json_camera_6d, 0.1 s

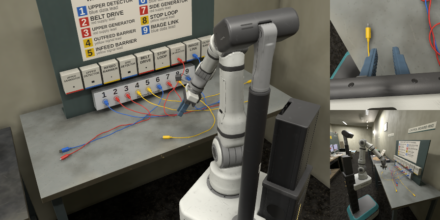R 68 6 1507, -45 76 47, -2 -54 84, 27. Base. Camera 936, -6 -84 -54
{"arm": {"position": [0.068, 0.006, 1.507], "rotation": [-0.892, -0.372, -0.257, -0.018, -0.539, 0.842], "gripper": 0.027}, "base": [0.000, 0.000, 0.000]}

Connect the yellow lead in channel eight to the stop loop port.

{"arm": {"position": [0.051, 0.043, 1.496], "rotation": [-0.885, -0.319, -0.340, -0.131, -0.531, 0.837], "gripper": 0.027}, "base": [0.000, 0.000, 0.000]}
